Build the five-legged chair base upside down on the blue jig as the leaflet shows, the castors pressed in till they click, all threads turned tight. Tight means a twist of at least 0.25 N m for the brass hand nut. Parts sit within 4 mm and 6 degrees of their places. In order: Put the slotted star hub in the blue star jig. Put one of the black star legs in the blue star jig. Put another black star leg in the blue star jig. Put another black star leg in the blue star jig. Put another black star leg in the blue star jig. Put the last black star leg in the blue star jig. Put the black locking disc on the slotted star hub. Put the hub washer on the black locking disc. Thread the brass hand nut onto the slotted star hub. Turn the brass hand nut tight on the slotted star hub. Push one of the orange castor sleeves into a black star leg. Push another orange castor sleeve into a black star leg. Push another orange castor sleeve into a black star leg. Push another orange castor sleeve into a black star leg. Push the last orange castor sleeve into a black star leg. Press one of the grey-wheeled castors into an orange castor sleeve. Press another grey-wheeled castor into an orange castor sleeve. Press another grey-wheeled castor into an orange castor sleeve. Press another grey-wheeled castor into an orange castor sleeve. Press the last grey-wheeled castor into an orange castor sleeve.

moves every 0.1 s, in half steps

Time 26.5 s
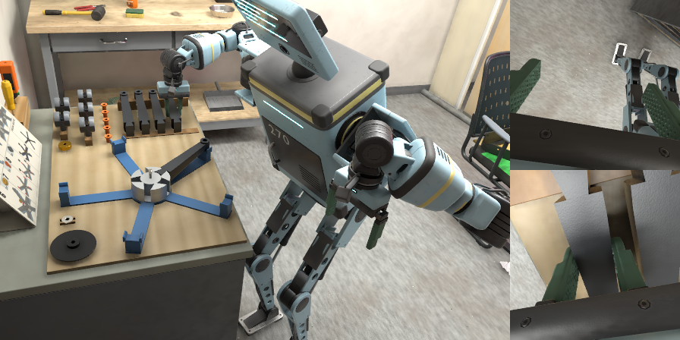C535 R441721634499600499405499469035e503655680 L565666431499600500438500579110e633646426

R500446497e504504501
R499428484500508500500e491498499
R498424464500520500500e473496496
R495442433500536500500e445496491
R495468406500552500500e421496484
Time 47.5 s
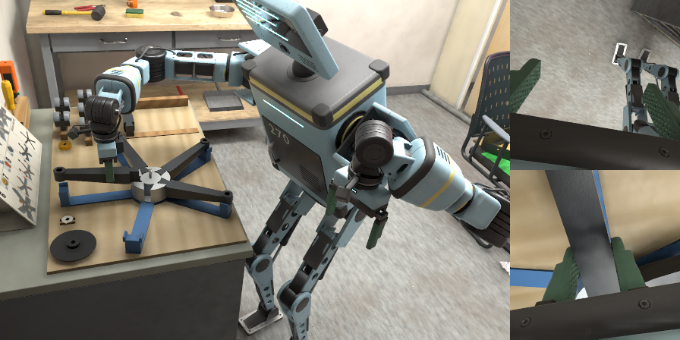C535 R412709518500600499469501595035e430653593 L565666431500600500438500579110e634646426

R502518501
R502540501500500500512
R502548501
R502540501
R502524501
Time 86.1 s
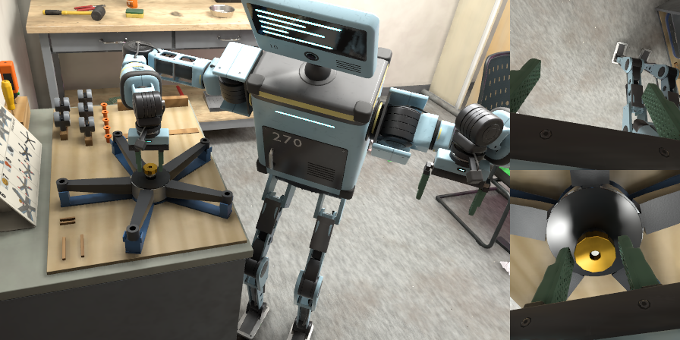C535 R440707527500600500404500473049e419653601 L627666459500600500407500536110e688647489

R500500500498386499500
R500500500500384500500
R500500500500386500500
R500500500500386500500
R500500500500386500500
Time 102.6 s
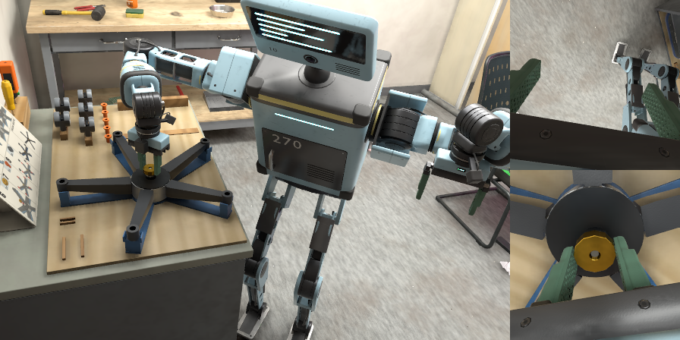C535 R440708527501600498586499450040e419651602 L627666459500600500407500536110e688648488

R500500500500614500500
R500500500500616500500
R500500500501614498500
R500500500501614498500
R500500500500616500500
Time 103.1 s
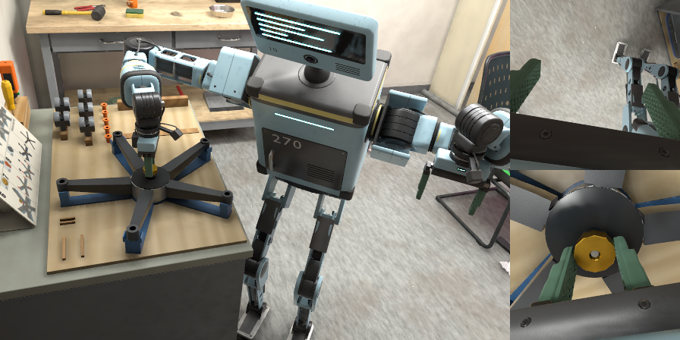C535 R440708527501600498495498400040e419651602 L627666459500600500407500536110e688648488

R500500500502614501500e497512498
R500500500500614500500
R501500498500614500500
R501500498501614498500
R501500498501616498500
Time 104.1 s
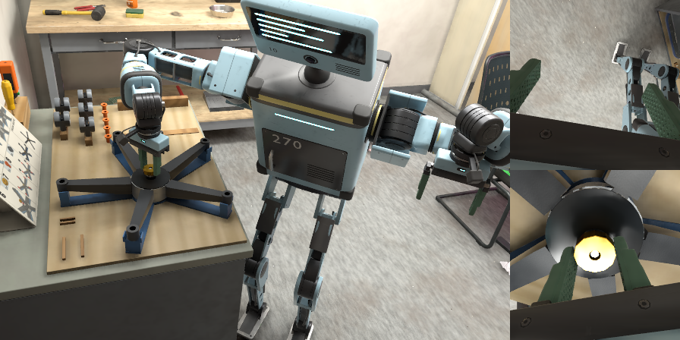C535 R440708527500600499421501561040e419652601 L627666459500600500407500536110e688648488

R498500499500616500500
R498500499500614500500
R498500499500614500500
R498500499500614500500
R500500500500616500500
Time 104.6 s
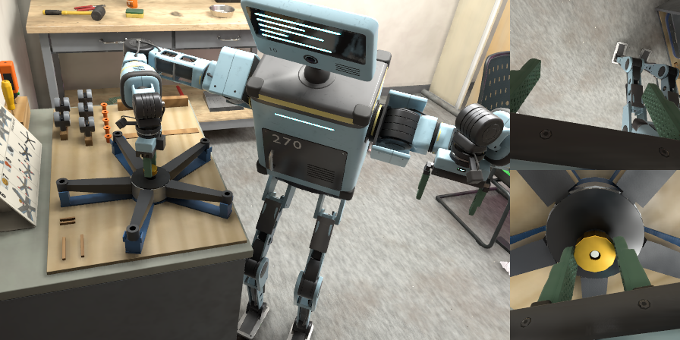C535 R440708527501600499518501598040e419651601 L627666459500600500407500536110e688648488

R500500500500612500500
R500500500500596500500
R500500500501574498500
R500500500501542498500
hold
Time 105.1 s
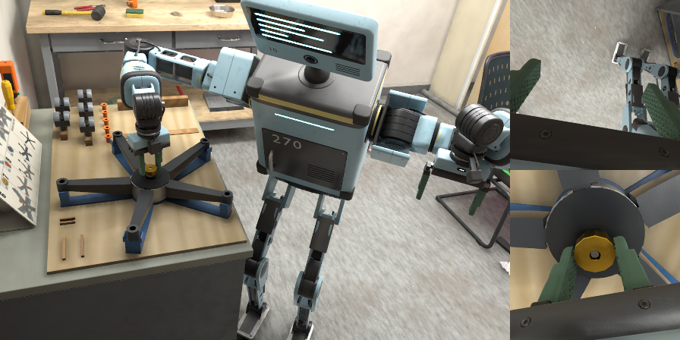C535 R440708527501600499581500558040e419651602 L627666459500600500407500536110e688648488

hold
R500500500500500500510
R500500500500500500509
hold
hold
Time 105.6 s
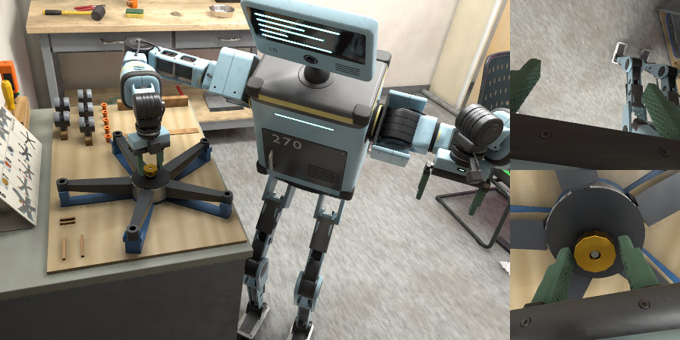C535 R440708527500600499582500558049e419651602 L627666459500600500407500536110e688648488

R500500500501496498500
R500500500500474500500
R500500500500446500500
R500500500500422500500
R500500500500404500500
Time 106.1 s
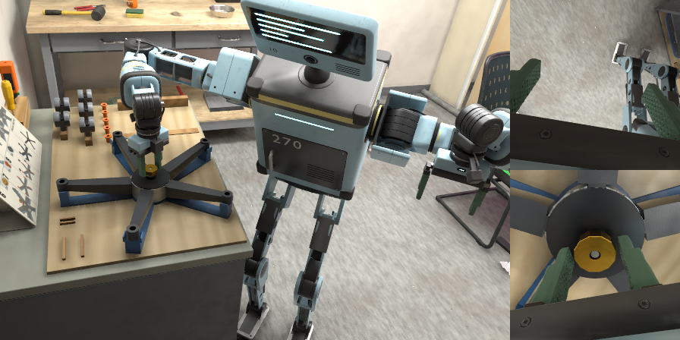C535 R440708527501600499555500584049e419651601 L627666459500600500407500536110e688648488

R500500500500396500500
R500500500500396500500e498504499
R500500500500396500500
R500500500498396499500
R500500500498396499500
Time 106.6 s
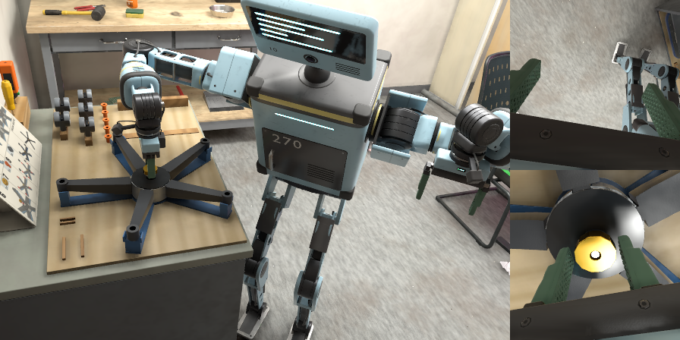C535 R440708527501600499461501592049e419652601 L627666459500600500407500536110e688648488

R500500500499394502500
R500500500499396502500
R500500500500396500500
R500500500500396500500
R500500500500396500500e498506499
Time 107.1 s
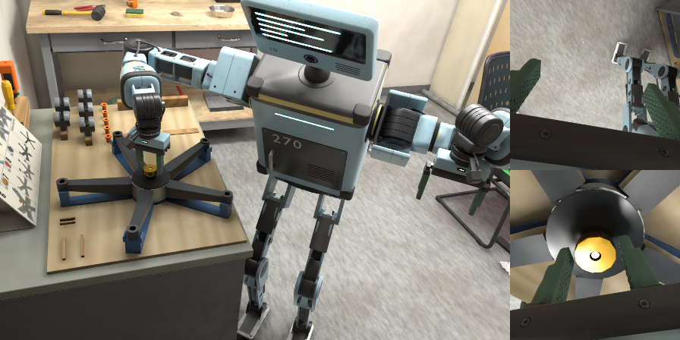C535 R440708527500600499401500516049e419651601 L627666459500600500407500536110e688648488

R500500500500396500500
R500500500500396500500
R500500500500396500500
R500500500500398500500
R500500500500412500500
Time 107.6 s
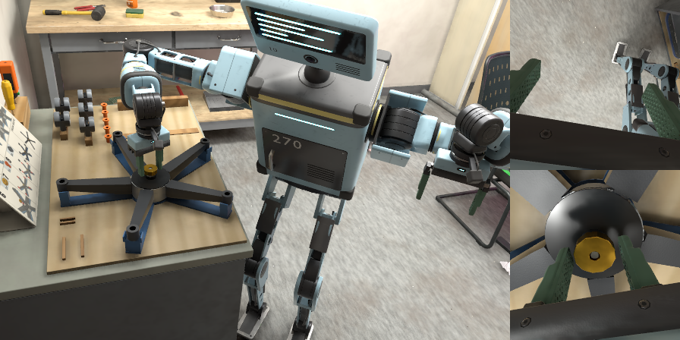C535 R440708527500600499432499427049e419652601 L627666459500600500407500536110e688648488

R500500500500432500482
R500500500500462500500
hold
hold
hold
hold
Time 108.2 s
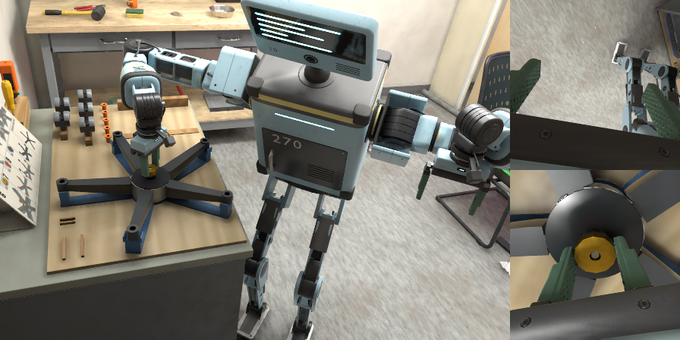C535 R440708527500600499458499409041e419652601 L627666459500600500407500536110e688648488

R498500499500506500500
R498500499500528500500
R498500499500556500500
R500500500500584500500
R500500500500602500500
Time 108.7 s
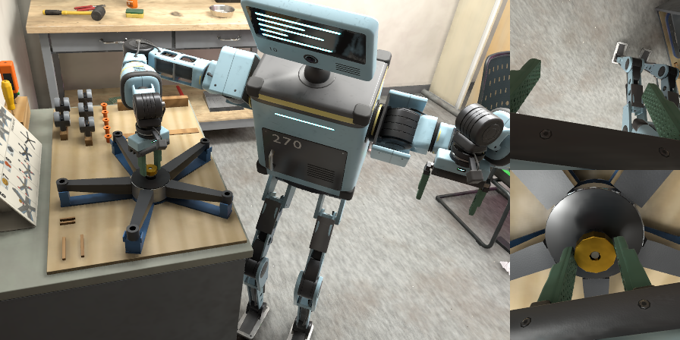C535 R440708527500600499426499432041e419652601 L627666459500600500407500536110e688648488

R500500500500610500500
R500500500500612500500
R500500500500612500500
R500500500500610500500
R500500500500610500500
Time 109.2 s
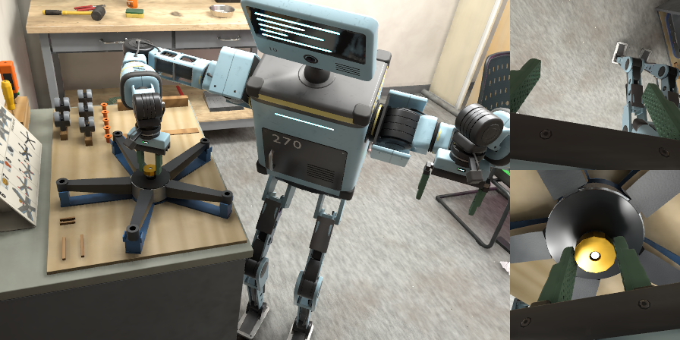C535 R440708527500600499405500530041e419652601 L627666459500600500407500536110e688648488

R500500500500608500500
R500500500500592500500
R500500500500576500500
R500500500500566500500
R500500500500564500500
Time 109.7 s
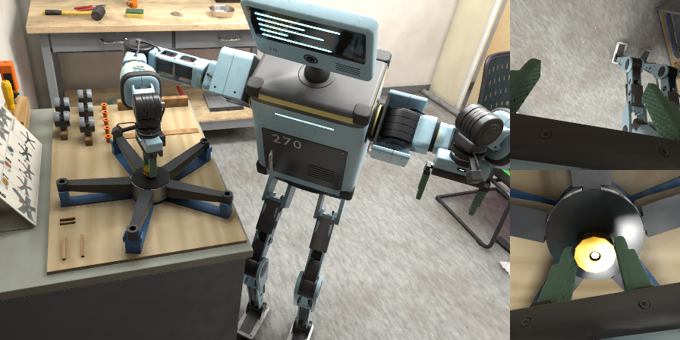C535 R440708527500600499458501591041e419651601 L627666459500600500407500536110e688648488

R500500500500558500500
R500500500501546498500e498508499
R500500500501528498500
hold
hold
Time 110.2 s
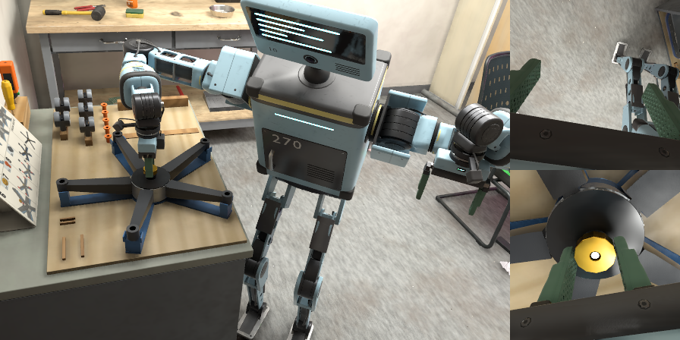C535 R440708527501600499490501599041e419652602 L627666459500600500407500536110e688648488

hold
R500500500500502500513
hold
hold
hold
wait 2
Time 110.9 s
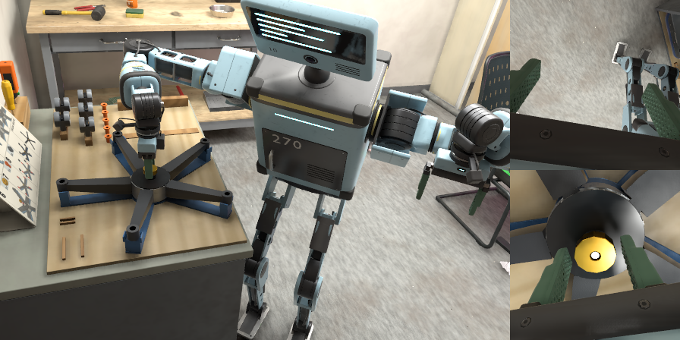C535 R440708527501600499490501600054e419652602 L627666459500600500407500536110e688648488

R500500500500500500477
hold
hold
hold
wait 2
R500500500500508500500
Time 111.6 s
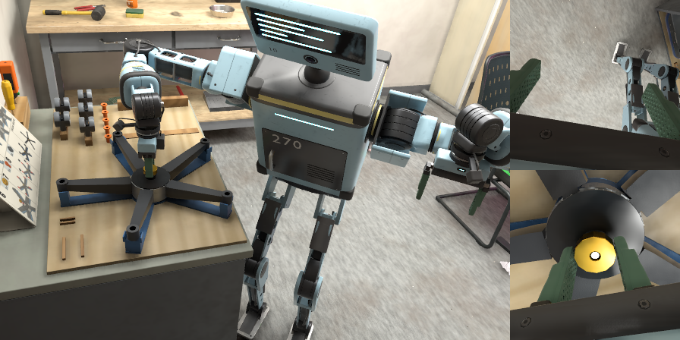C535 R440708527501600499491501600041e419652602 L627666459500600500407500536110e688648488

R500500500500520500500
R500500500500530500500
R500500500500530500500
R501500498500524500500
hold
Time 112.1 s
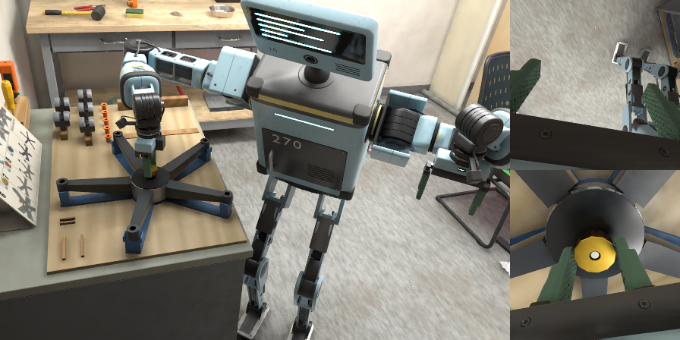C535 R440709527501600499510501600042e419652602 L627666459500600500407500536110e688648488

hold
R500500500500504500513
hold
hold
hold
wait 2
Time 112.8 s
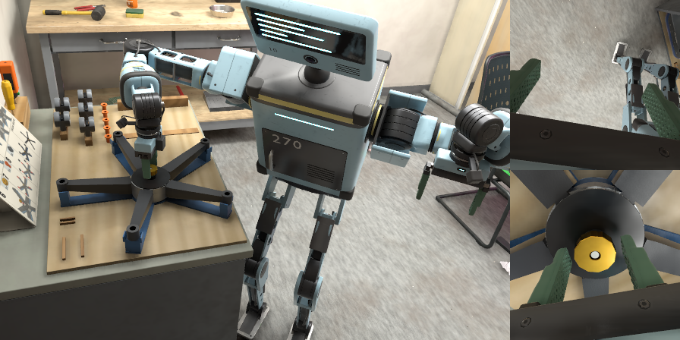C535 R440709527501600499511501599054e419652602 L627666459500600500407500536110e688648488

R500474500
R496446502
R488434514500504500500
R475438532500506500482e520460538
R457466558500508500500e542434573
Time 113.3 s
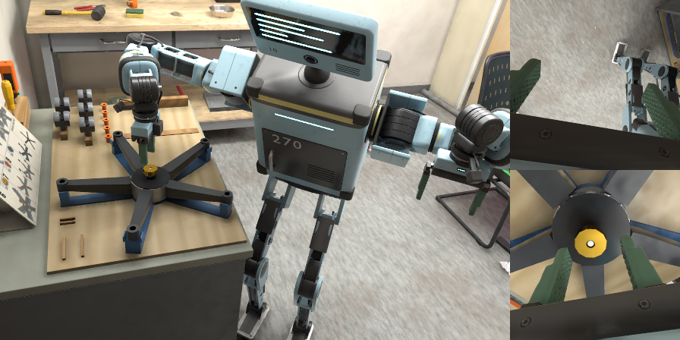C535 R437696530501600499514501599046e421646606 L627666459500600500407500536110e688648488

R441498581500512500500e563418591
R432514594500514500500e574422589
R428520596500514500500e572442572
R427522598500516500500e565462558
R427520598500516500500e555476546
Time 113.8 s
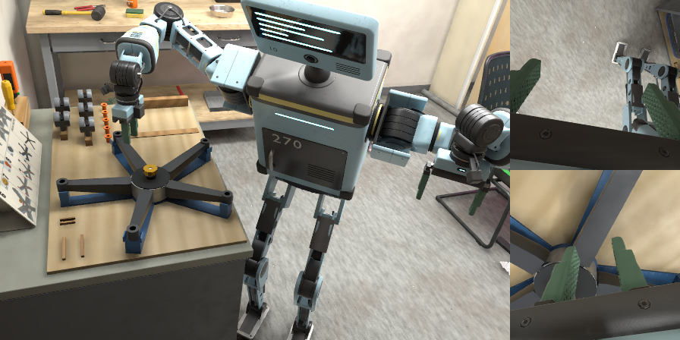C535 R419699555501600499527501596036e439629628 L627666459500600500407500536110e688648488

R427520598500514500500e545484537
R427522598502514501500e535492527
R427522598502514501500e527498521
R431522595502514501500e517504517
R439522584502514501500e508508510
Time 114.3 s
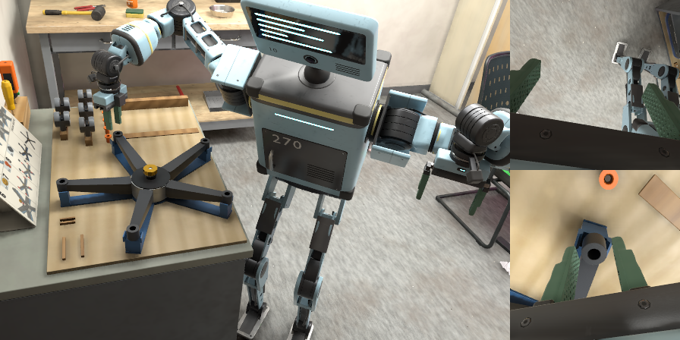C535 R398705582501600499540501592036e449627636 L627666459499600500407500536110e688648488

R451528566502510501500
R470536540500506500500
R485538518
R494524505502502501500
hold
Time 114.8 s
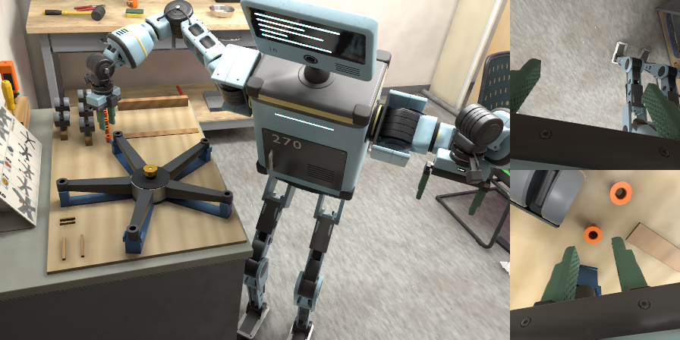C535 R391713592501600499545501589036e447630636 L627666459500600500407500536110e688648488

R501500498
hold
R500504500e492492501 Le504488508
R498522499e488498499
R498540499
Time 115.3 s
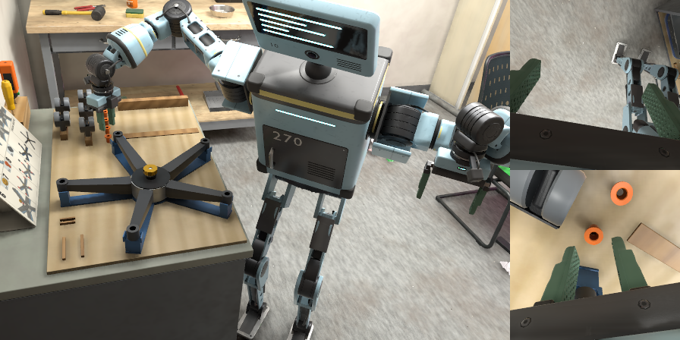C535 R390715592500600499545501589036e446629636 L627666459499600499407500536110e688646489

R501548496499498502500
R500536497
R500520500
R500506500
R500500500
R500500500500500500464
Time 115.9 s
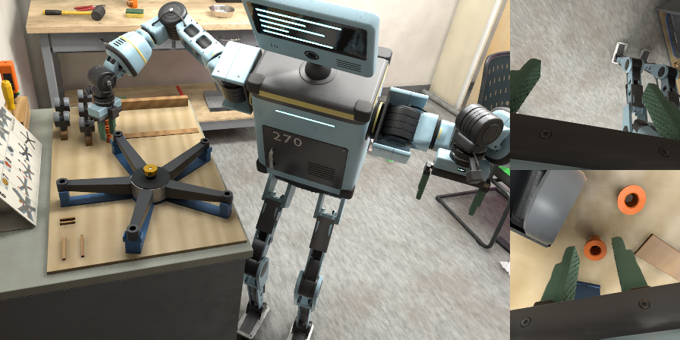C535 R390723591500600498545502589036e444631634 L627666459500600500407500536110e688647489

hold
hold
hold
hold
hold
R500472500
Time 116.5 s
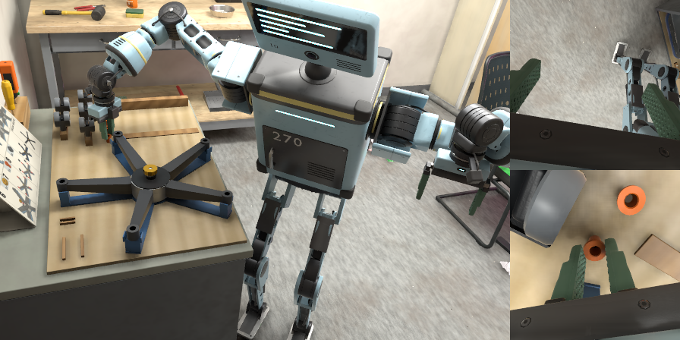C535 R390723591500600498545502589023e444631634 L627666459500600500407500536110e688647489

R501440498
R503416492e522478511
R508408481e519482508
R518428454e504486498
R528454422e485490482
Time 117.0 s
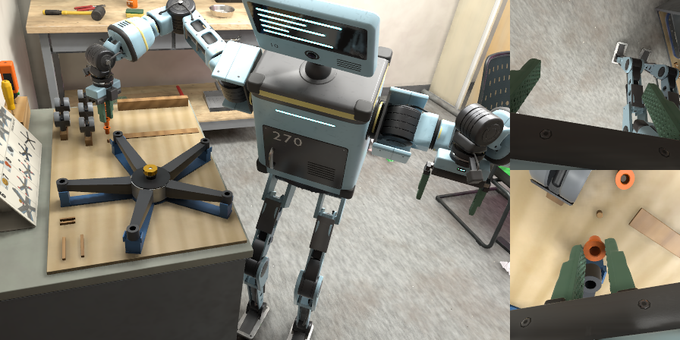C535 R393703586499600498545502589023e448626636 L627666459500600500407500536110e688647489

R538476397e469498471
R544488385e458508463
R545490380e448518456
R545492380e442526447
R547492381e438538439
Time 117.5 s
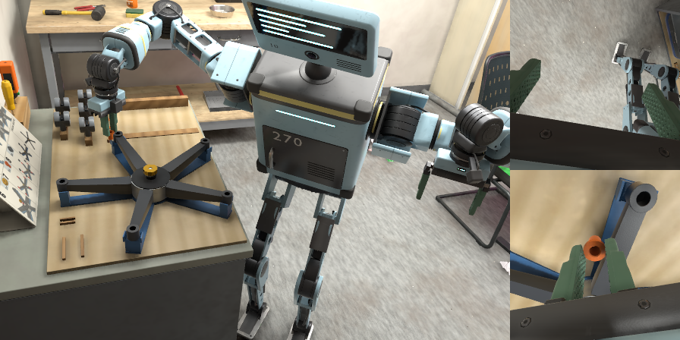C535 R404698555500600499545501590023e436629625 L627666459500600500407500536110e688647489

R545492383e435554430
R545492380e433574419
R544492382
R545492383
R544492385499502502500e459614371
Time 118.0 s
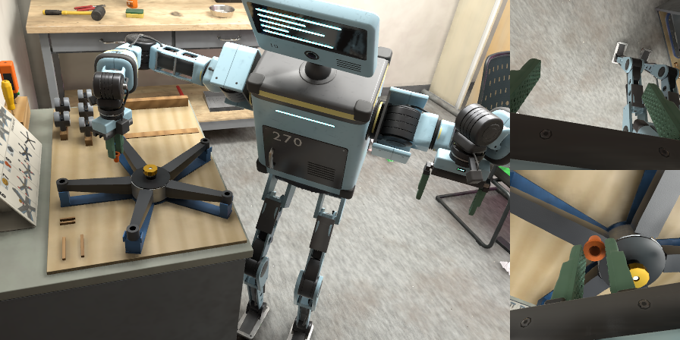C535 R417695523500600499544501590023e418652600 L627666459500600500407500536110e688647489

R545492383e476594356
R547490381e491558357
R548492382e501520366
R548490382e507488378
R547490381e514466385
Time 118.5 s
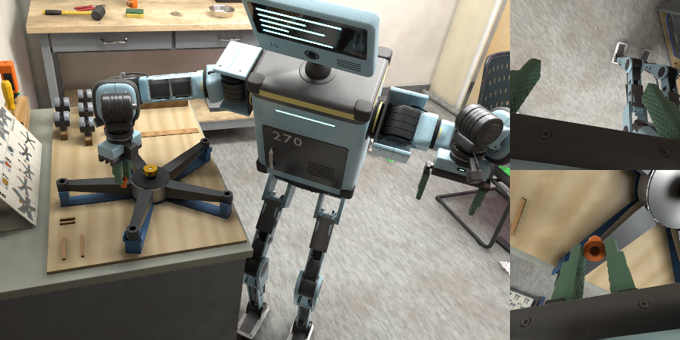C535 R430693491500600499545501589023e416664563 L627666459500600500407500536110e688647489

R545492383e521456393
R538498400e525470412
R532506420
R520522448
R508534474
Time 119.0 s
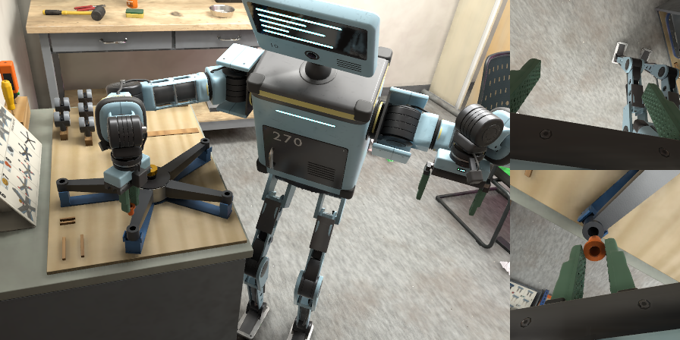C535 R439693466500600499545501589023e422658540 L627666459500600500407500536110e688647489

R504528491
R501512498
hold
hold
R500512500
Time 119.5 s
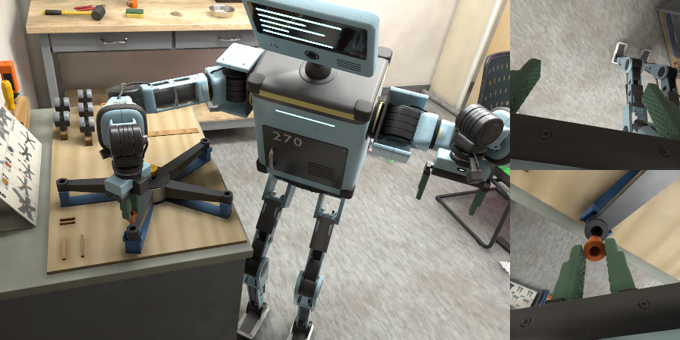C535 R440697465500600498545501589023e423660539 L627666459500600500407500536110e688647489

R500522503
R500526503501498498500
R500522503
R502520501
R500516500
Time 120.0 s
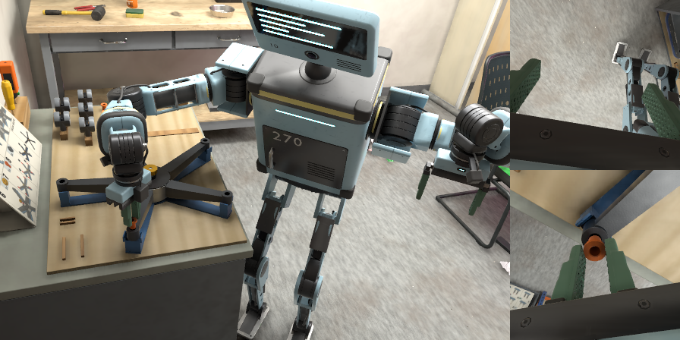C535 R440703466501600499544500590023e423663540 L627666459500600500407500536110e688647489

R500510500
hold
hold
hold
R500518500500500500513
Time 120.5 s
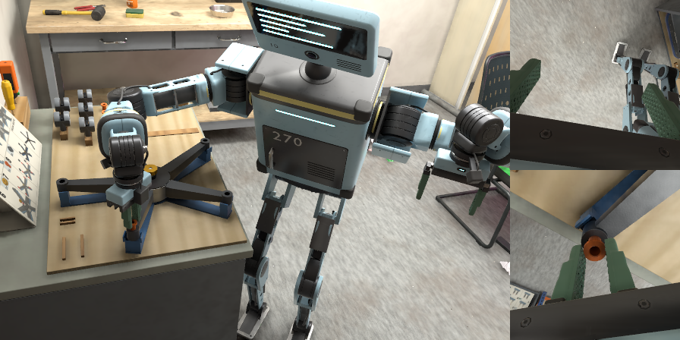C535 R440704466501600499544501590023e423663540 L627666459500600500407500536110e688647489

R500532500
R500526500
hold
hold
hold
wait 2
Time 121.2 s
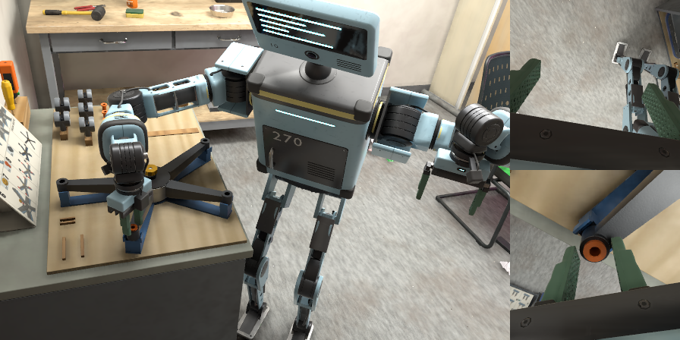C535 R440709466501600499544501590036e423665541 L627666459500600500407500536110e688647489

R500474500
R499446504
R492436521500498500500
R482444546500496500500
R470466574500492500500
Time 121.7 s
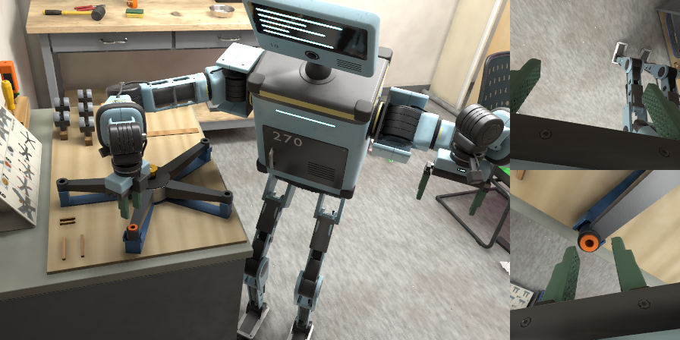C535 R438697471501600499543501590036e421661544 L627666459500600500407500536110e688647489

R461492597501488498500
R456508611501488498500
R457510614500488500500
R457510614500488500500
R456508615501488498500
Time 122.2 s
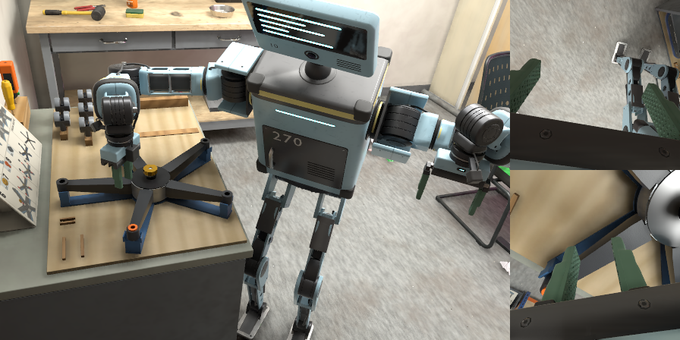C535 R427697500500600498533502594036e415659576 L627666459500600500407500536110e688647489

R457510614501488498500
R457510614503488500500
R457510614503488500500
R455508613500488500500
R457508614500488500500e549470605
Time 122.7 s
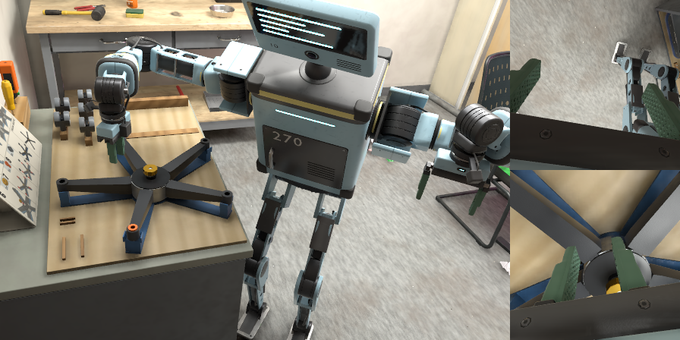C535 R415700531501600499521501598036e422650608 L627666459500600500407500536110e688647489

R456510615500488500500e554476597
R457510614501488498500e557476586
R456510615501488498500e559476576
R457510614500488500500e559482566
R456508611502488501500e554486555
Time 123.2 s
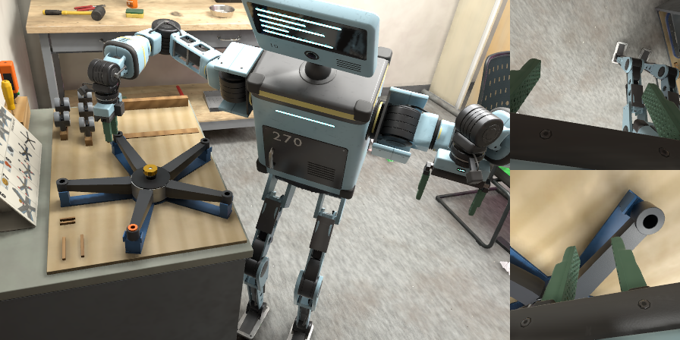C535 R402703563501600499510501599036e438643632 L627666459500600500407500536110e688647489

R455508613502488501500e550490547
R457510614500488500500e547494541
R458510612500488500500e544500535
R459510608500488500500
R465514592500488500500
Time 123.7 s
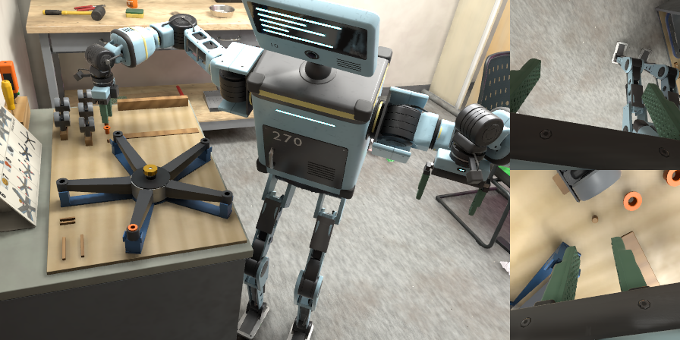C535 R390706594501600499499501600036e450642642 L627666459500600500407500536110e688647489

R473520574502492501500
R482528546502496501500
R492534521
R497524508502498501500e497512500
hold
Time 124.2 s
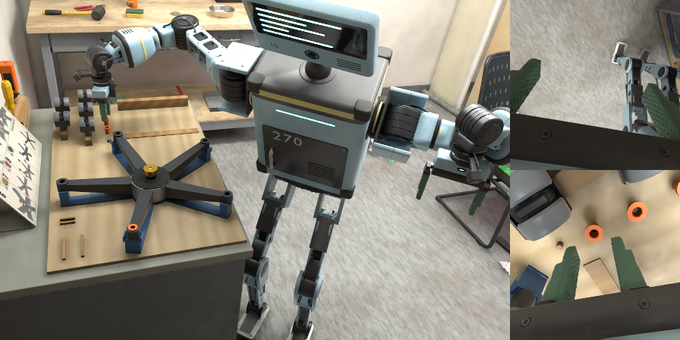C535 R386713606501600499494501600036e451644644 L627666459500600500407500536110e688647489

R500500500500500500500
hold
R498504499
R500522497
R501542498499500502500
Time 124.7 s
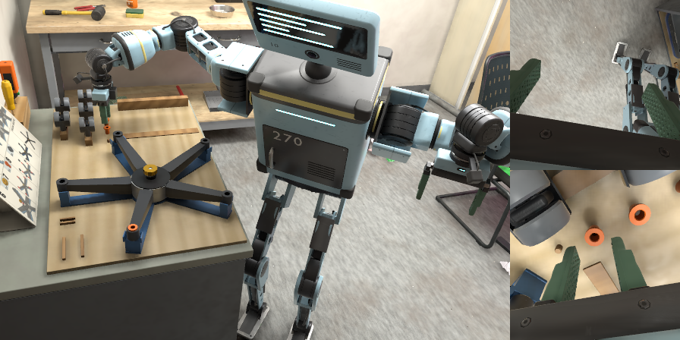C535 R386716605501600499494501600036e451644644 L627666459500600500407500536110e688647489

R501546498
R500540500
R500524500
hold
hold
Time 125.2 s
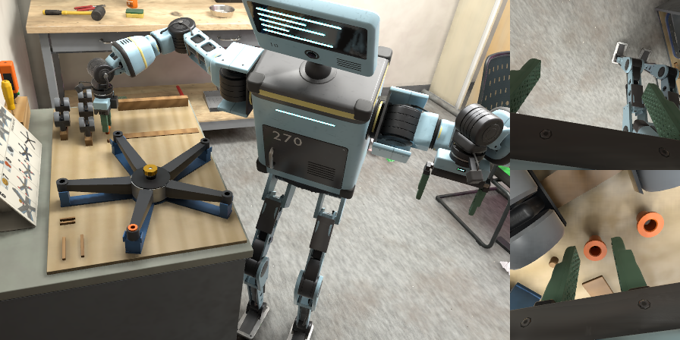C535 R386723605500600499494501600036e450646643 L627666459500600500407500536110e688647489

R500500500502500501464
hold
hold
hold
hold
hold
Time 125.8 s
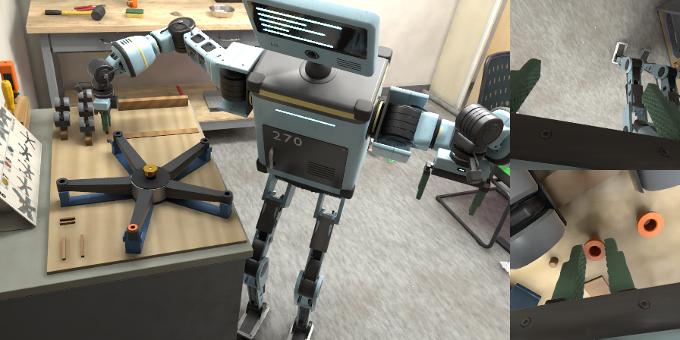C535 R386723605500600499494501600022e450646643 L627666459500600500407500536110e688647489

R500474500e508502506
R500446500
R501422496
R499408487498502499500
R499422460498506499500e490484490
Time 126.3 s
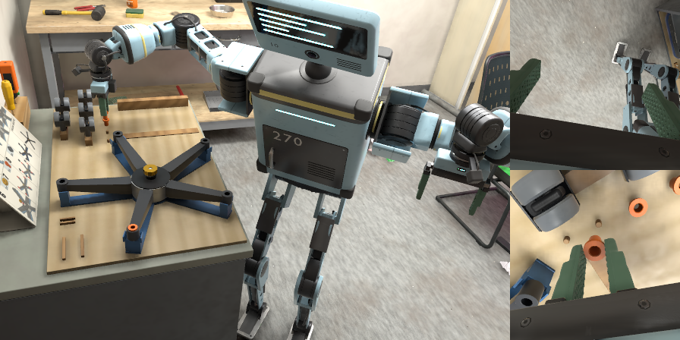C535 R386705603499600499495501600022e452642644 L627666459500600500407500536110e688647489

R497446432500512500500e472494478
R493468402500516500500e452496461
R492482387500518500500e441504451
R493490381500518500500e437510444
R495490382500518500500e436512435
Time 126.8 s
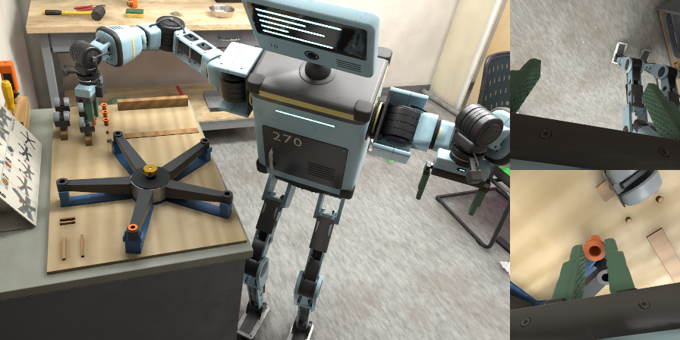C535 R385698575500600499511501599022e439642633 L627666459500600500407500536110e688647489

R496490380500518500500e436516428
R493488381500518500500e437526422
R493490381500518500500
R493488381499518502500
R495490379499518502500
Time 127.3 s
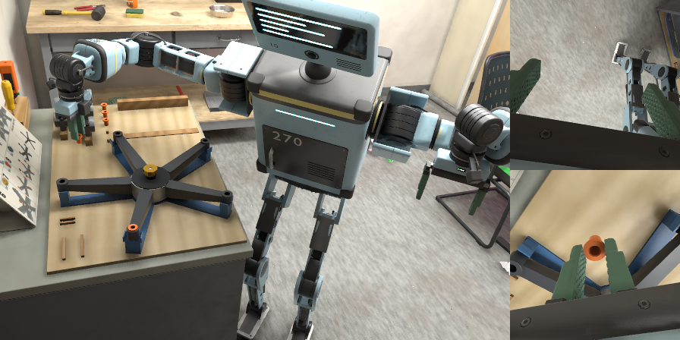C535 R383694542500600499528501596022e423649611 L627666459500600500407500536110e688647489

R495490382500518500500
R495490382500518500500
R494490386499518502500
R496496402499514502500
R497506424500510500500
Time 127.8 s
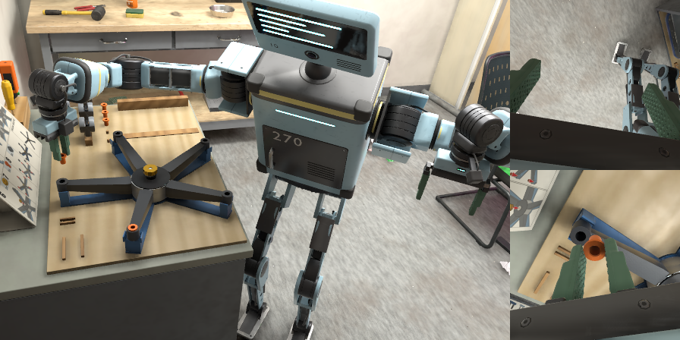C535 R382692512501600499542501591022e415657581 L627666459500600500407500536110e688647489

R498522454500508500500
R499532480
R499524494
hold
hold
hold
